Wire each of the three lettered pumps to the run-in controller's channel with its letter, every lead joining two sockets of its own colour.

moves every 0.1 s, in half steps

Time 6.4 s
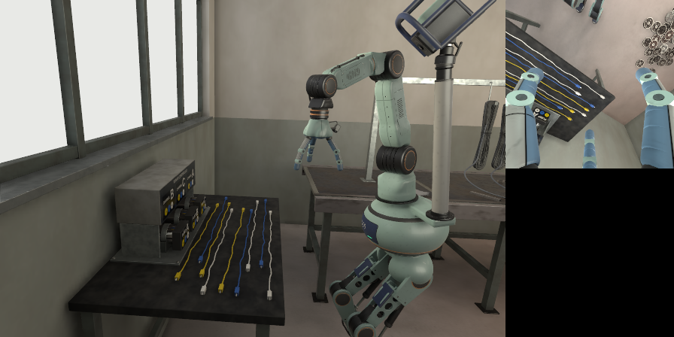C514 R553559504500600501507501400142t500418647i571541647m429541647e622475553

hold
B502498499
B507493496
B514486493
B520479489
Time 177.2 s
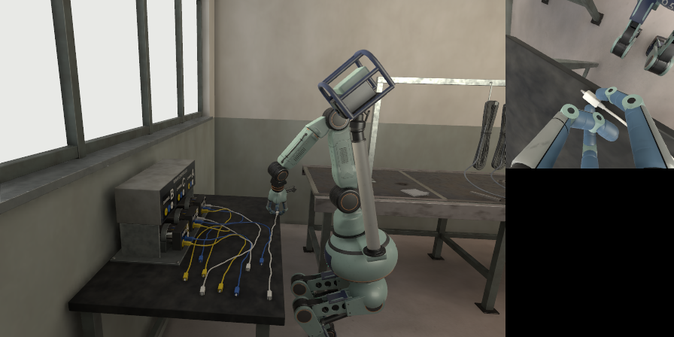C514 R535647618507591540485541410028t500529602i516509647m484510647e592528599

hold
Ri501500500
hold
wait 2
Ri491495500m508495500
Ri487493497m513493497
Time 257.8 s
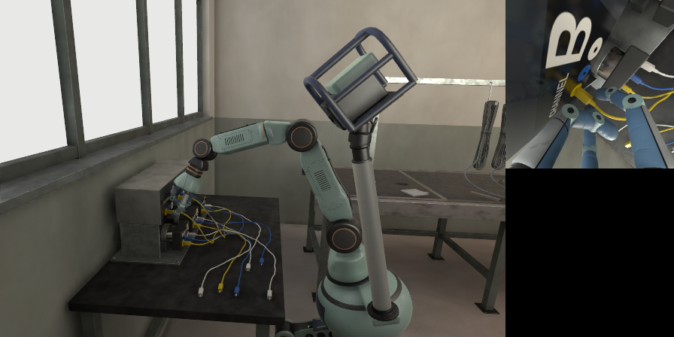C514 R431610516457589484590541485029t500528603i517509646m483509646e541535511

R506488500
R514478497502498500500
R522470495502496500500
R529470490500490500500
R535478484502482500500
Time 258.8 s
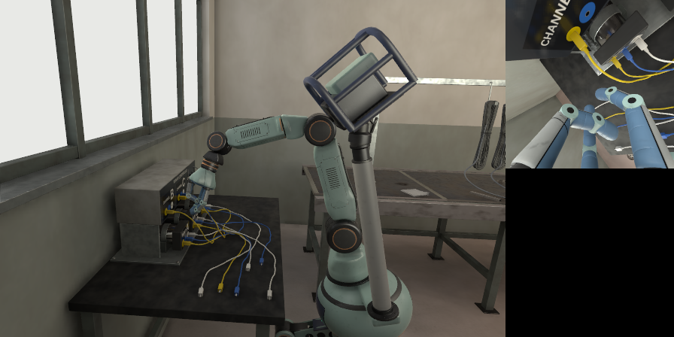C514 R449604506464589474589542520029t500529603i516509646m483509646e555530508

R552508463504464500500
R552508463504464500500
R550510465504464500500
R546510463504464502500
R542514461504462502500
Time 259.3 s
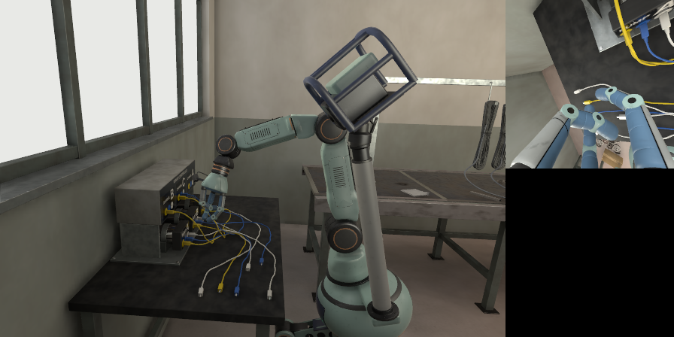C514 R463606495473590467576541550029t500529603i516509646m483509646e563528507

R530522460504462502500
R517530459504464502500
R503536456502464502500
R497540452502464502500
R493542452502464504500
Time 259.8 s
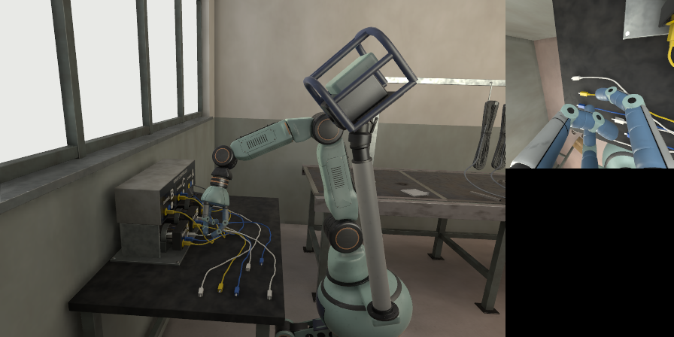C514 R466615483483591462554541574028t500528603i516509646m483509646e559529507

R493542452502464504500
R493542452502464504500
R493542454502464504500
R493542454500464504500
R493542454500464504500
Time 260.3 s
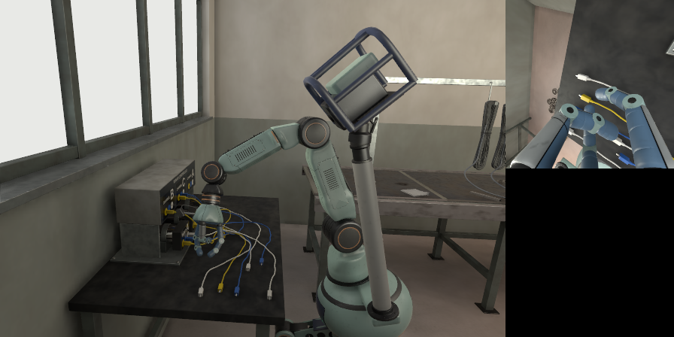C514 R464627470494591460524540588029t500529603i516509646m483509646e548532506

R493544456500464506500
R494544462500466506500
R496542474500470504500
R499536482500476502500
R499526492500484502500
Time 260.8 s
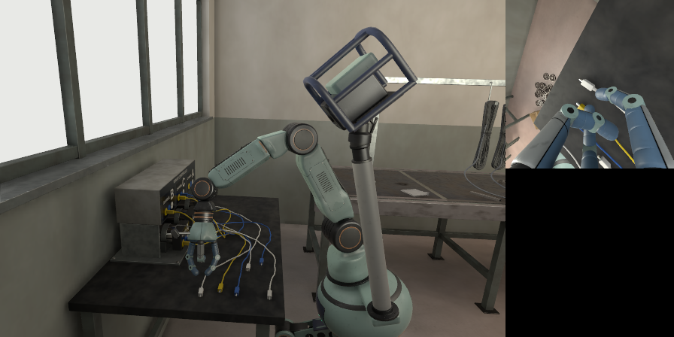C514 R464638463502592460498540592029t500529603i516509646m483509646e538537503

R500518498500490502500
R500510500500494502500
hold
hold
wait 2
R500506494
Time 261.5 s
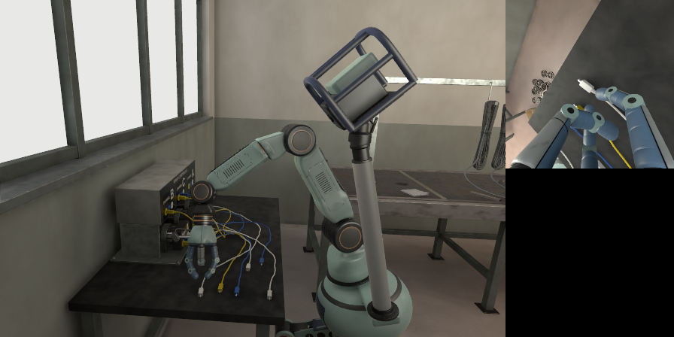C514 R464639463502592460494540591029t500529603i516509646m483509646e536538503

R501514484
R500524476498500498500
R500526476
R499524482
R499518490
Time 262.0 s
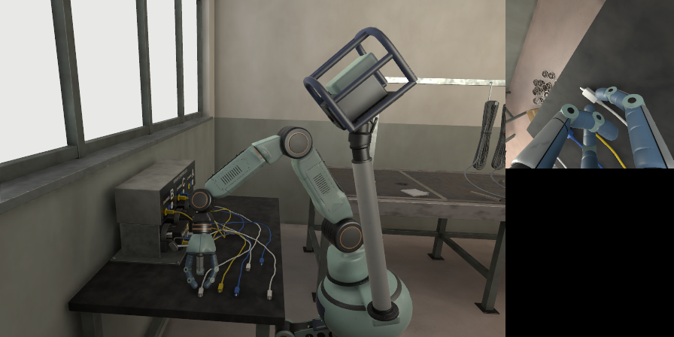C514 R464645458503591459494541591028t500528603i516509646m483509646e533540501

R500514494
R502510496
hold
hold
hold
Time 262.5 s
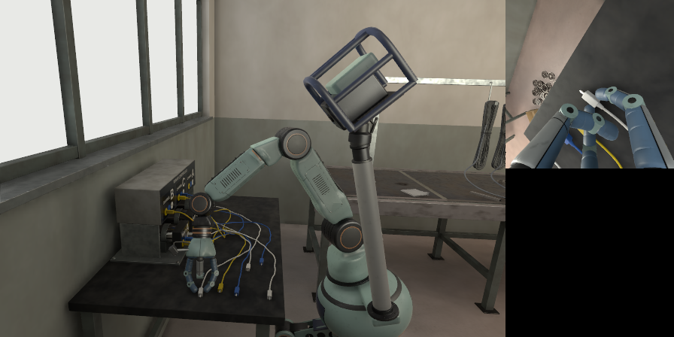C514 R464647457503591459494541591029t500529603i516509646m483509646e532541500

hold
hold
Ri491495500m508496500
Ri487493498m513493498
hold
Ri486493495m516492495
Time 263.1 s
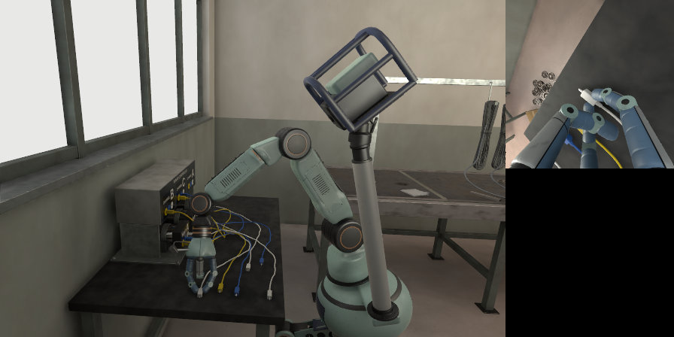C514 R464647457503591459494541591021t500529603i512504648m487505648e532541500

Ri483493492m519493492
Ri483495492
Ri482498492m517497492
hold
hold
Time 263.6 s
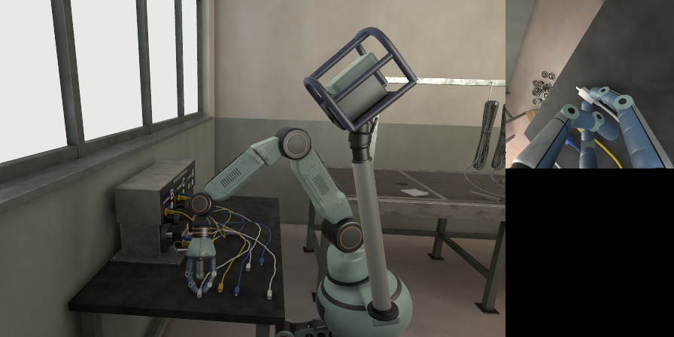C514 R464647457503591459494541591019t500529603i512501648m489501648e532541500

Ri500501498m500501498
Ri505503498m493505498
Ri510506499m490507499
Ri511507499m489507499
Rt500500499i504504501m495504501
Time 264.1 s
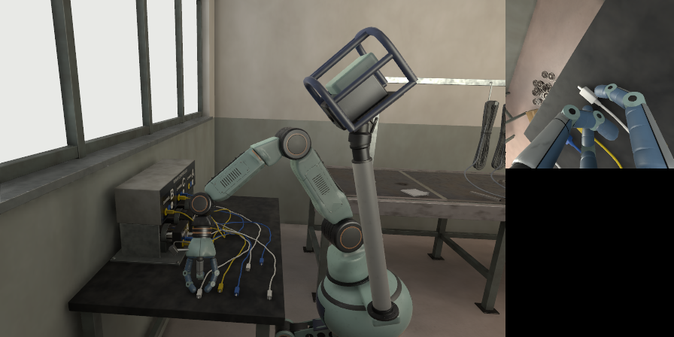C514 R464647457503591459494541591033t500528603i522507646m479508646e532541500

Ri498503501m501502501
Ri495501501m505501501
Ri496501500
Rm504500500
Rm504500500
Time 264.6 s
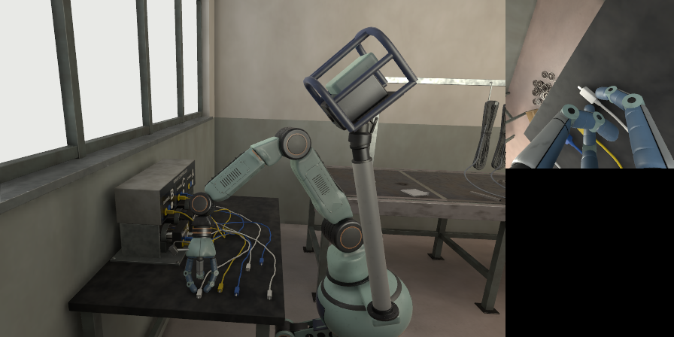C514 R464647457503591459494541591029t500528602i517509647m483509647e532541500

Ri499500500m501500500
Rt500500501
hold
R498500498500504500500
R498500494500506500500
R497500490500506500500
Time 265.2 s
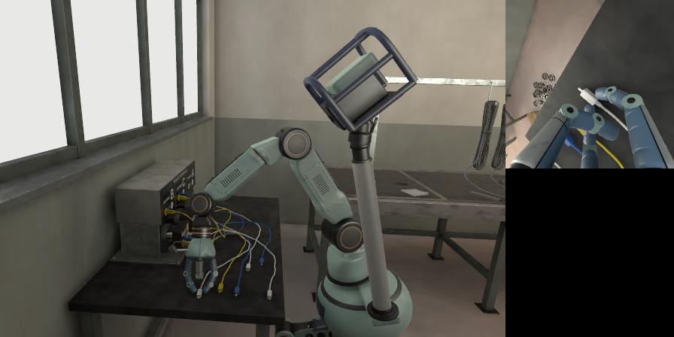C514 R463647456502591459497541591028t500529603i517509647m484509647e532541500

R495500492500506500500
hold
R500500498500502500500
hold
R500500500
Ri492496500m508495500
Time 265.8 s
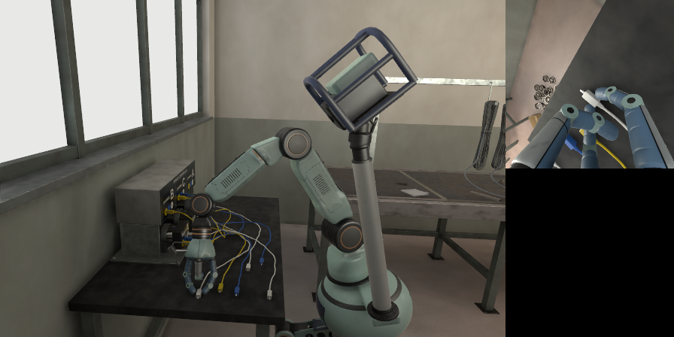C514 R463647455501591459499541591028t500529603i517509647m484509647e532541500

Ri487493497m512493497
Ri488494497
Ri485493494m514493494
Ri483495493m516495493
Ri484496493
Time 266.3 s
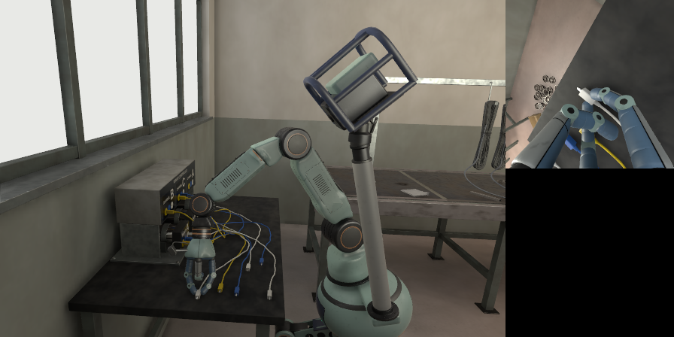C514 R463647455501591459499541591019t500528603i512502648m488503648e532541500

Ri484498493
Rm516498493
Rt500500499
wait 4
Ri508505500m492505500
Ri512507500m488507500
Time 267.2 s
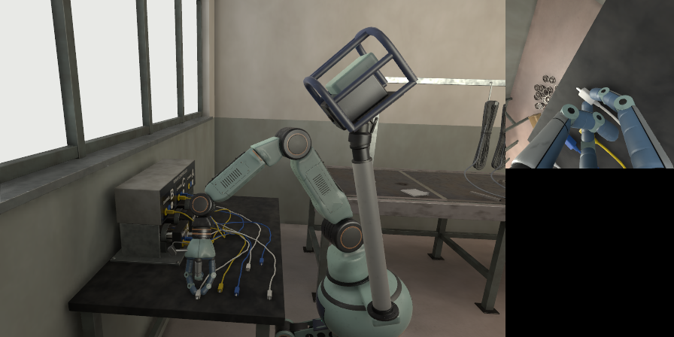C514 R463647455501591459499541591020t500528602i512502648m487503648e532541500

Ri511506499m489506499
Ri506504500m494504500
Ri498502500m502501500
Ri496501500m505500500
Ri496500500m506500500
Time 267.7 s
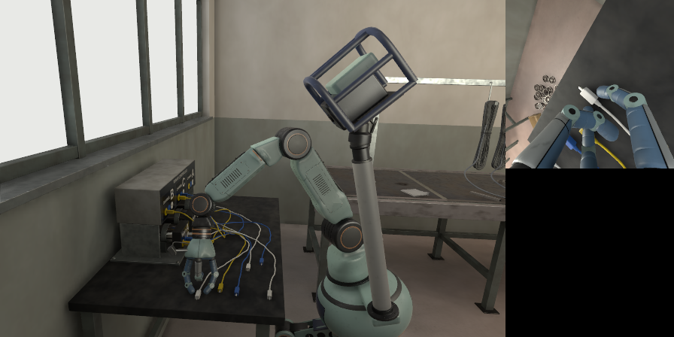C514 R463647455501591459499541591032t500528602i519509647m480509647e532541500

hold
Ri498500500
hold
hold
R498500498500504500500
R498500494500508500500
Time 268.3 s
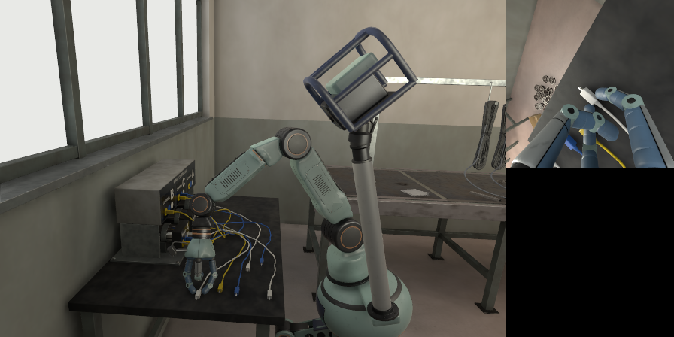C514 R463647455500591459500541591028t500528602i516509647m484509647e532541500

R497500492500510500500
R498500494500510500500
hold
Rm500501499
hold
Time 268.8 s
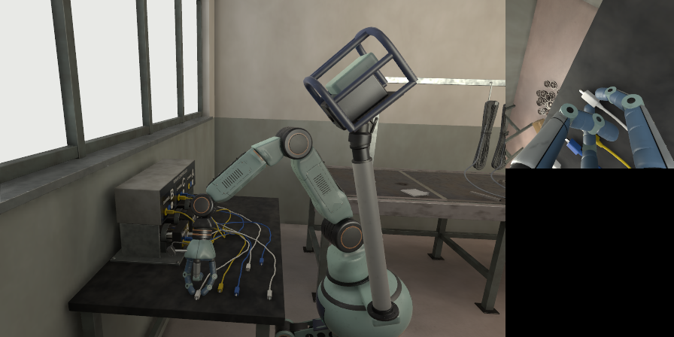C514 R462647454498591459506541591028t500528602i516509647m484509647e532540500

hold
Ri487493497m512493497
Rm512493498
hold
Ri483493494m515493496
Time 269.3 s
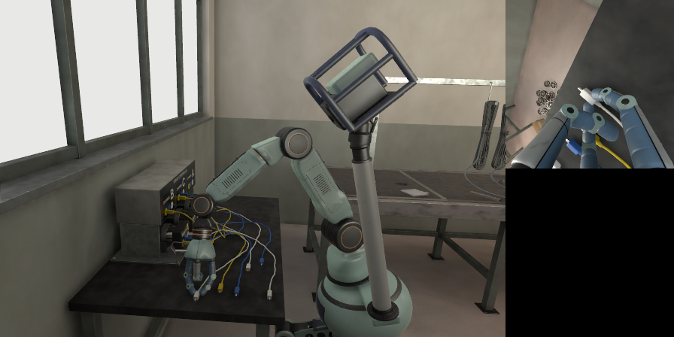C514 R462647454498591459506541591021t500528602i512504647m487505647e532540500

Ri481494492m518494494
Rm519495493
Ri482498492m519497492
hold
hold
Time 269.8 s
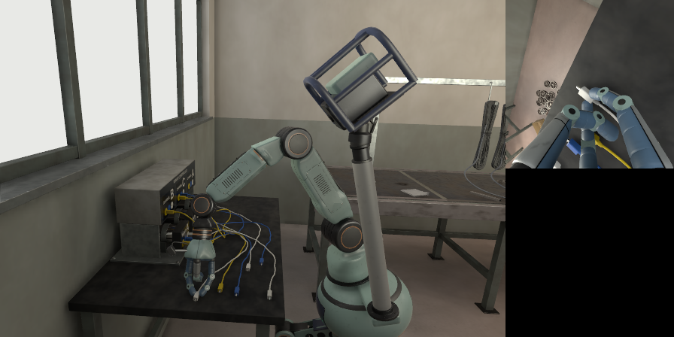C514 R462647454498591459506541591019t500528602i511501648m488502649e532540500

Ri501502498m508498497
Ri508506499m505499498
Ri510507499m502501498
Ri510508499m497503499
Ri509507500m491505501
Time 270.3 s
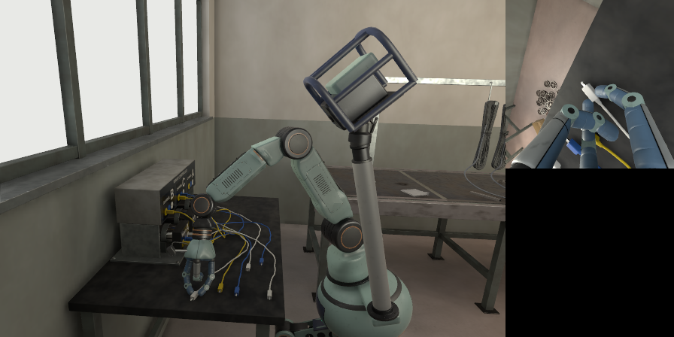C514 R462647454498591459506541591025t500528602i521507647m490503647e532540500

Ri500502501m493504501
Ri494499500m496504500
Ri487497500
Ri485497500m500501500
Ri494498500m500501500
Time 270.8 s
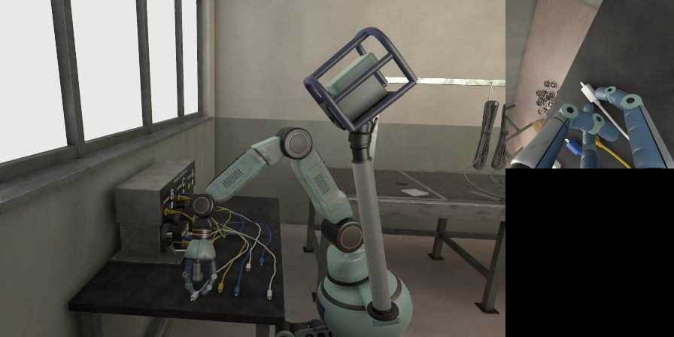C514 R462647454498591459506541591026t500528602i514508648m484508648e532540500

Ri501500500
Ri505501499
hold
R500494500
R500488500
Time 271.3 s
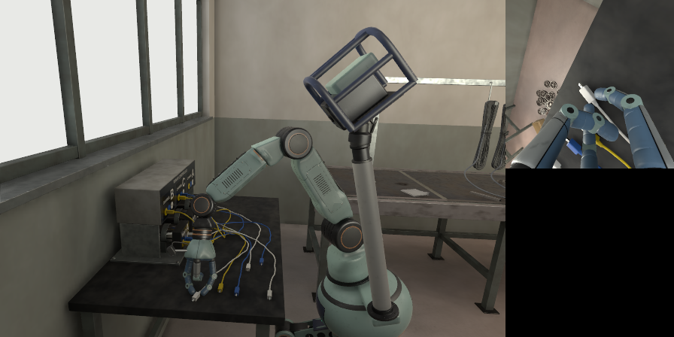C514 R462647454498591459506541591027t500528602i516508647m484508648e533540500

R500482506500498500500i501501500
R501476514500494500500m500501499
R504474526500490500500
R504478536500486500500
R504484536500486500500m499501500
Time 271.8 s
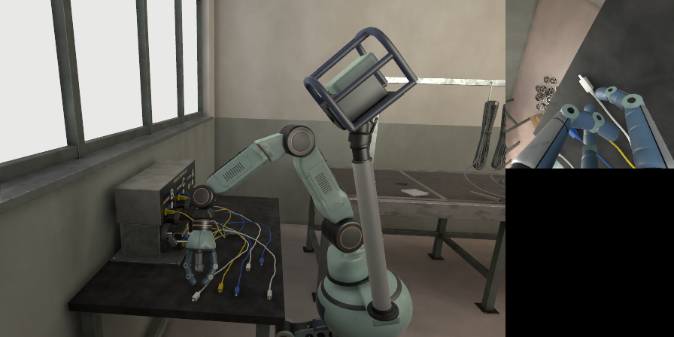C514 R463641459500591459500541591028t500528602i517509647m484509647e535539502

R502488528500488500500
R501492516
hold
hold
hold
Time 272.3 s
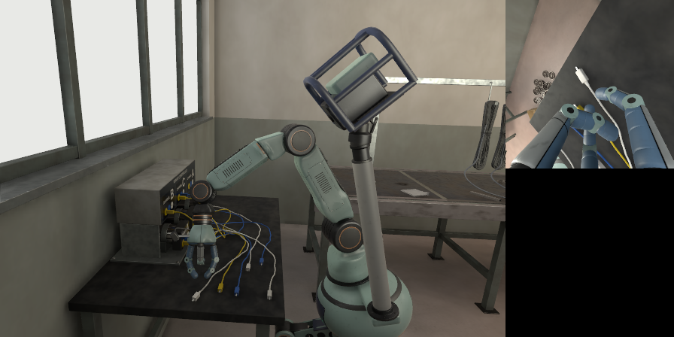C514 R463639463503591459495541591028t500528602i517509647m483509647e536538503

hold
R499502492500508500500
R499502486500518500500
R499504478500526500500
R498506472500532500500
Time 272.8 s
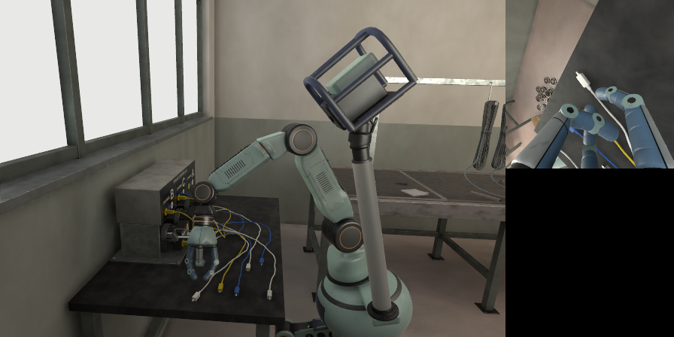C514 R463640460498591459505541591029t500528602i517509647m483509647e537538502

R496506470500536500500
R498506472500534500500
R496516476500526500500
R497526478500516500500
R495528484
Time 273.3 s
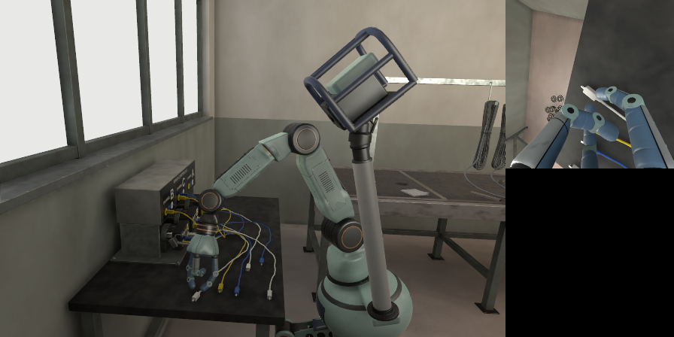C514 R462644453488591461529541587029t500528602i517509647m483510647e538537500

R497522490
R498516496
R500510498
hold
hold
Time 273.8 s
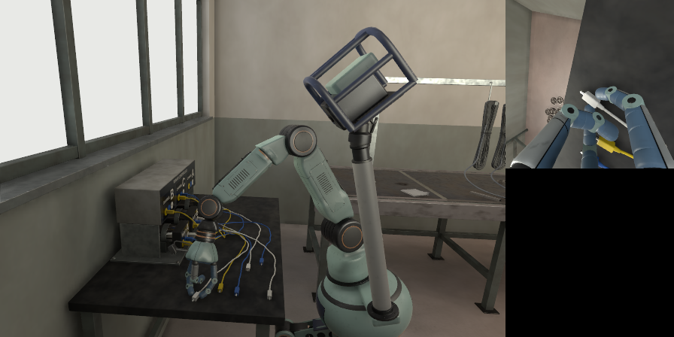C514 R461647452487591461529541587028t500528602i517509647m484509647e536539499

Ri500501500
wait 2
Rm499501500
hold
Rm499502500
Ri491495500m508496500
Ri487493499m512494500
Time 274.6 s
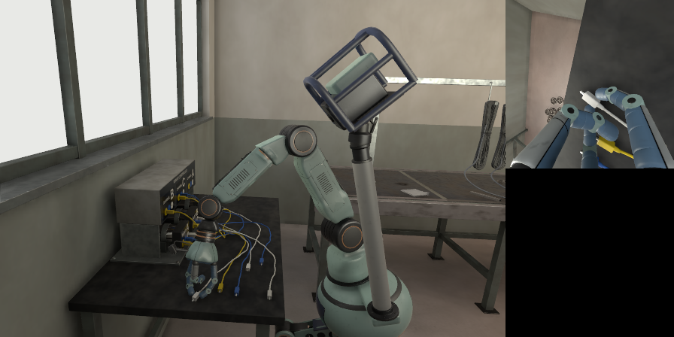C514 R461647452487591461529541587027t500528602i516509647m484509647e536539499

Ri487494499
Ri483492494m512494499
Ri481493491m515494496
hold
Ri483498492m516497494
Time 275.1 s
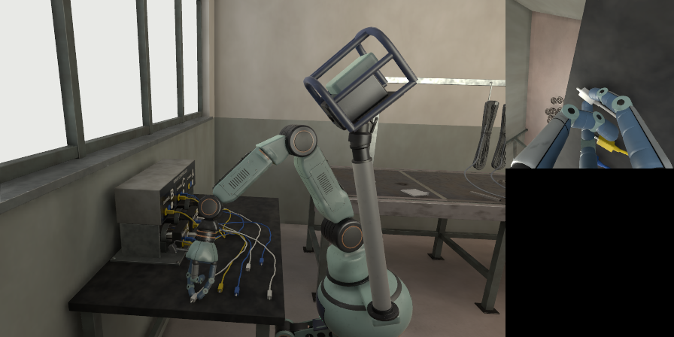C514 R461647452487591461529541587019t500528602i511501648m487503650e536538499

Ri484499493
hold
hold
Ri510507500m497503500
Rm495504499
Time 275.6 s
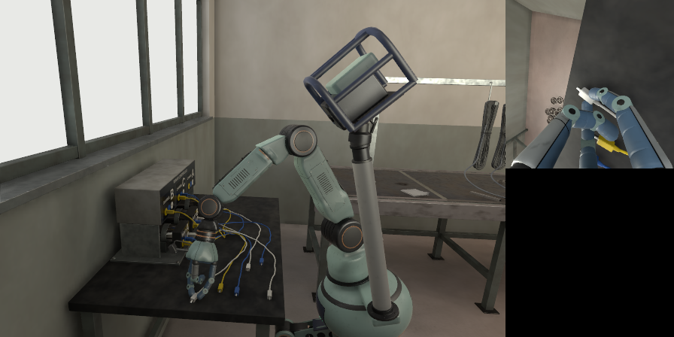C514 R461647452487591461529541587020t500528602i512501648m487502650e536538499

Ri510508499m493506499
Ri507505500m492506501
Ri501501500m494506502
Ri497497502m496504504
Ri494495502m503500503
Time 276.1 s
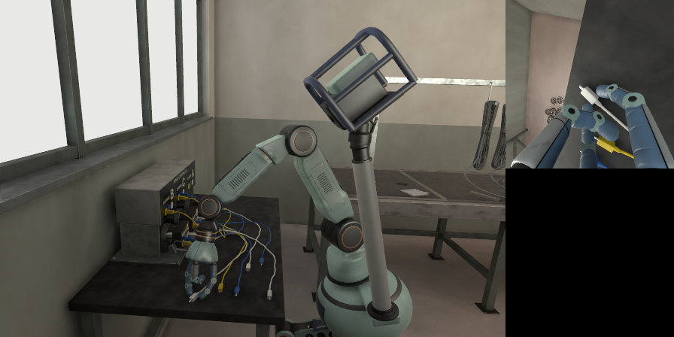C514 R461647452487591461529541587030t500528602i520508648m483506649e536538499

Ri496497501m509496501
Rm510496500
Ri500500499
Rm503500500
Ri500501498m498504499
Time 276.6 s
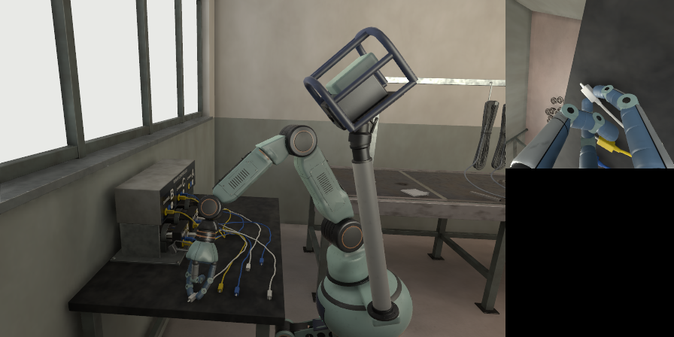C514 R461647452487591461529541587021t500528602i518504649m491501651e536538499

Ri499501498m490508500
R498498500
R500490500m490507499
R502482504i500500501m489507501
R505472516i500501501m496502500
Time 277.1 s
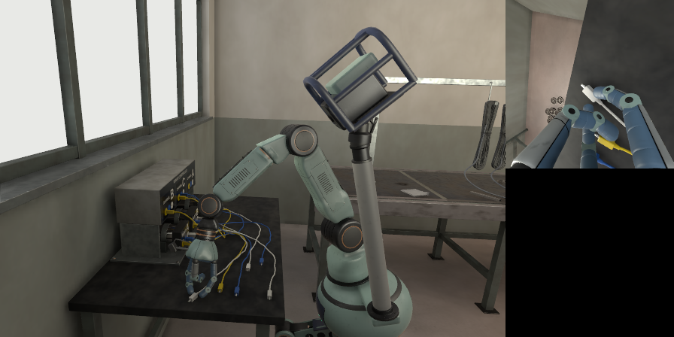C514 R461645452487591461529541587029t500528602i517505647m480509649e537538500

R508470524i500502500m502500499
R508474526i500503499m505499498
R507482520i500503499m505500498
R503492512m503500498
hold
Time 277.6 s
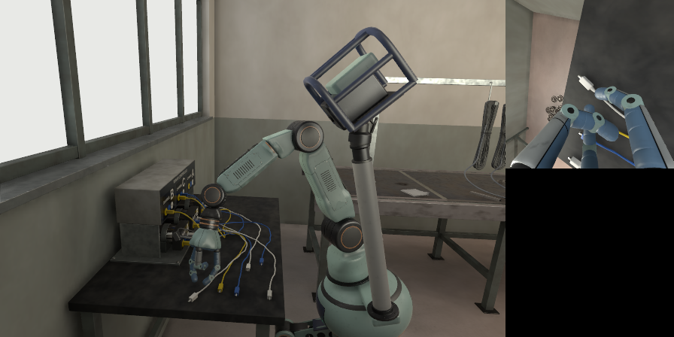C514 R463639457487591461529541587028t500528602i517509647m483509648e542535502

hold
hold
hold
R495506490500506502500
R491514481500514502500
R486522475500518500500
